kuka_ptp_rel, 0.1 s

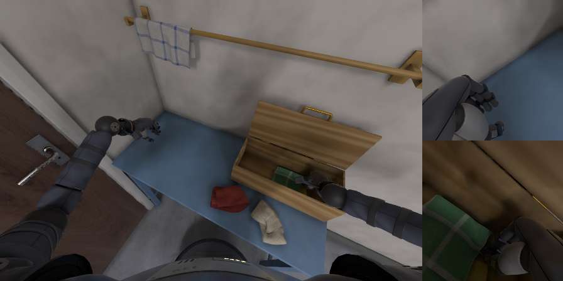R joints 1 72 -47 109 2 -51 96, 405 -426 33, 5 -3 -100, 89 -45 6, 0, tips 14 42 124, 22 50 126, 4 46 125, -13 47 121, -28 49 109. L joints 24 36 -19 88 56 -58 -14, 599 264 143, 8 -14 -99, -88 45 -14, 25, tips 15 -27 124, 21 -67 125, 4 -66 125, -13 -67 121, -27 -69 109. Torso joints 776. Base. Head 0 52. Camera 125 0 720, 61 0 -79, 0 -100 0

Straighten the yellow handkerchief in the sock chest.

R: SET_thumb({thumb_x -0.5, thumb_y -10.6, thumb_z 2.0})
R: SET_index({index_x 0.4, index_y 6.4, index_z 0.9})
R: SET_middle({middle_x 0.0, middle_y 6.2, middle_z 1.0})
R: SET_ring({ring_x 0.0, ring_y 5.2, ring_z 0.0})
R: SET_little({little_x -0.5, little_y 7.2, little_z 0.5})
L: GRIP(24.7)
